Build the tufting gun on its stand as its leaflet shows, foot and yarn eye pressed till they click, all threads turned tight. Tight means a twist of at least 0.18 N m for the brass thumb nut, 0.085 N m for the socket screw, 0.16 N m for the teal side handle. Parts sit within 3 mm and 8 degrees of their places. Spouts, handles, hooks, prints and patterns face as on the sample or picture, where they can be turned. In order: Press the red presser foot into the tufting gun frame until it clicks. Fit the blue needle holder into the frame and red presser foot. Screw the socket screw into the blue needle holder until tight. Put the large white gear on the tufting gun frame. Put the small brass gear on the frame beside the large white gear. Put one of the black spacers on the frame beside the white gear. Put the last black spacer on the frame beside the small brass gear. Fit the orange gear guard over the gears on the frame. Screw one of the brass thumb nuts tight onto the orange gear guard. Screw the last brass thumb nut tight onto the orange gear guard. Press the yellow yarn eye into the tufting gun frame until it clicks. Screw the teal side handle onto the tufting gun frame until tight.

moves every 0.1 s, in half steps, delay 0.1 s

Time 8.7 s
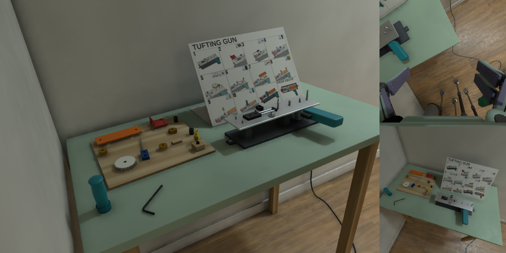C527 R655545430491597524599510496120e710527352

hold
B502502499
B508506497
B517512495
B527518492
B535523490
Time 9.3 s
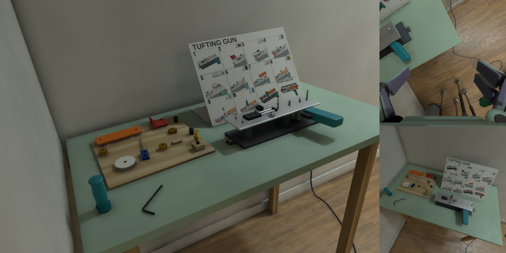C527 R652544431491597524599510495120e706527352

B542528487
B547531486
B552534484
B556537482
B558538482
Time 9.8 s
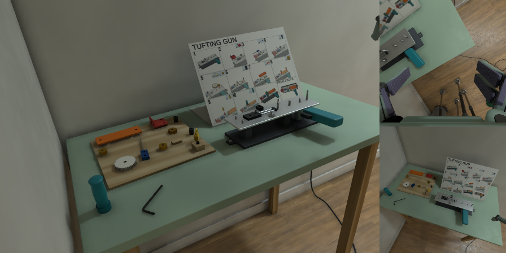C527 R632545439493597524599510490120e684527356

B559539482
B558539482
B556538482
B553535484
B548532485
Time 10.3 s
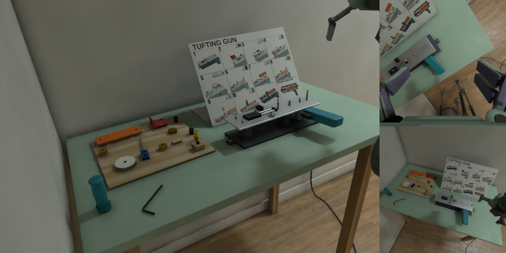C527 R607545449494597525598510483120e654527364

B542527487
B535523489
B527518492
B519513494
B510507497
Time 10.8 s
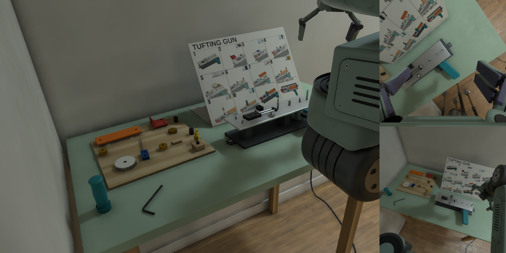C527 R592545457496597525597510479120e634526370

hold
hold
hold
hold
hold
R482502503498504500460
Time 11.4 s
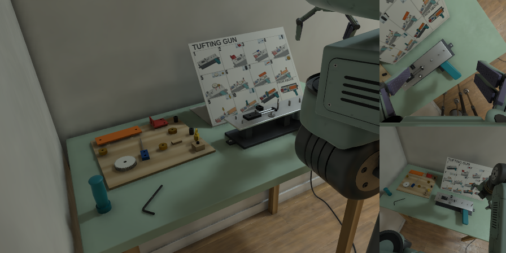C527 R591545457496597525597510479120e631527371

R458502505498508500460
R429506511496514499460
R409508514494518499460e465486557
R393512517494520499460e458492570
R389514516494522499464e451498578
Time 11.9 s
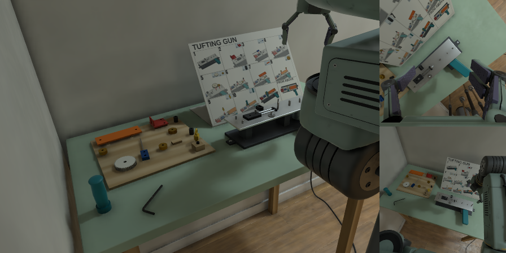C527 R578546459498597522595509470100e626524378

R389514516494522501500e445498577
R387516516494522501500e438498576
R387518518494522501500e431492571
R389520518494522501500e428486562
R387522516494522503500e423486558
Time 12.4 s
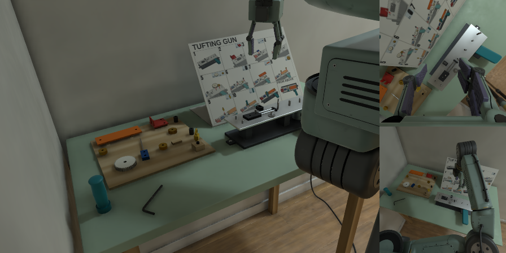C527 R549550463502599516587506451064e611522398

R387524516494522503500e420492555
R391526515494522503500e420498551
R391528515494522503500e415502550
R389532518494522503500e411506546
R391536517496520503500e410512542
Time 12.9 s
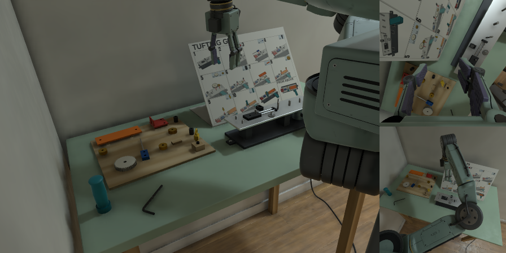C527 R519556467504599509575504434064e589521413

R393540517496520503500e411518536
R393544517496520503500e409524534
R397550516497520505500e412526530
R401554514497520505500e417530523
R407562514497518505500e418536521
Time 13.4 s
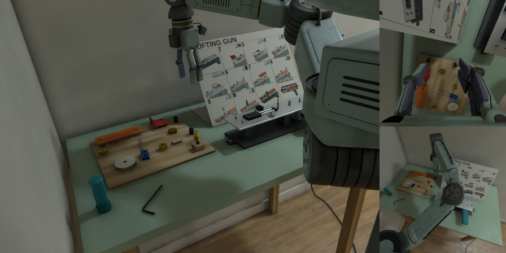C527 R491567471503600504561501421064e564525422

R413570513497516505500e424540518
R425580513497514505500e435544513
R435588512498512502500e445546510
R457580508500508502500
R476566504500506502500
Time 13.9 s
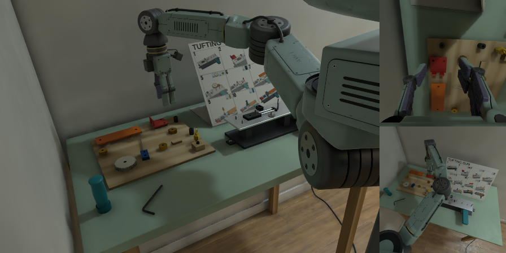C527 R469586474501600500548499413064e544536426

R491548504
R496532503
R498520500
R500514500
R502508500
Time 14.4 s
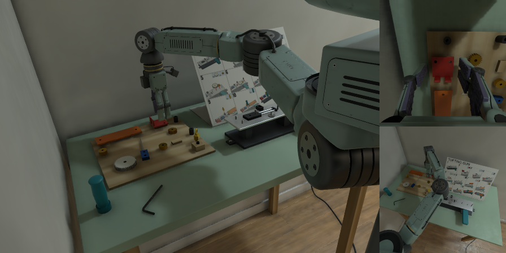C527 R465598475500600500546500411064e542543427

hold
R500500502
hold
hold
R502510500
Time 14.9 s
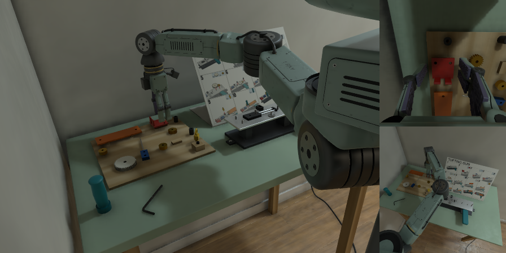C527 R465599475500600500546500411064e542543427

R502522500
R502526500500502500500
R500522500
hold
hold
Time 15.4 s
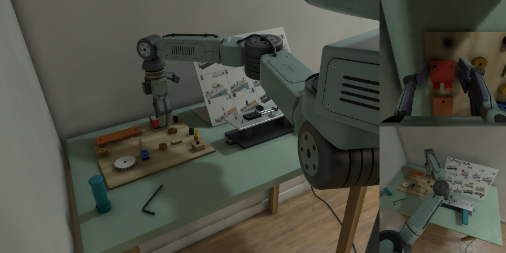C527 R466604475500600500545500411064e543546428

R500500500500500500460
R500502500500500500460e500492498
R500502500500500500460
R500500500500500500460
R500500500500500500460
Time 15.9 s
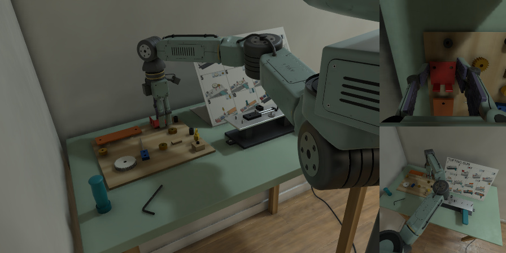C527 R466604475500600500545500411052e543545428

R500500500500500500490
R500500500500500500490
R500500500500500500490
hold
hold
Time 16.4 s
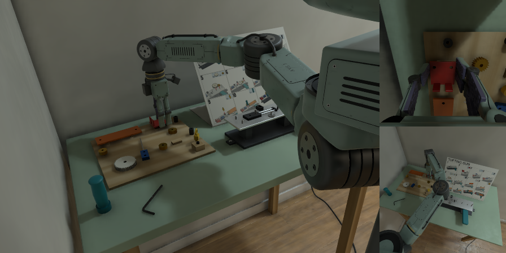C527 R466604475500600500545500411051e543545428

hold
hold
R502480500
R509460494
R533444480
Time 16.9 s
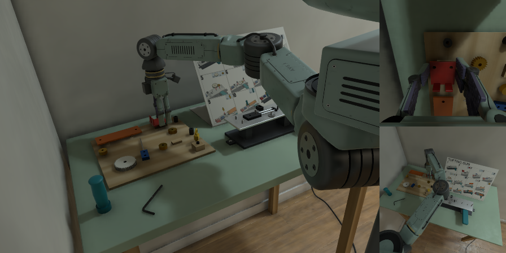C527 R466602475500600500545500411051e543544428

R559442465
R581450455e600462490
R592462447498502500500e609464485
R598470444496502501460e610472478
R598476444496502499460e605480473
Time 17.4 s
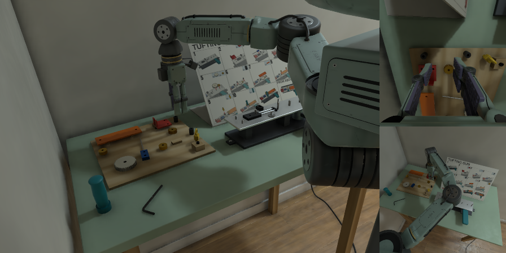C527 R484589464500600501545501410041e563535426

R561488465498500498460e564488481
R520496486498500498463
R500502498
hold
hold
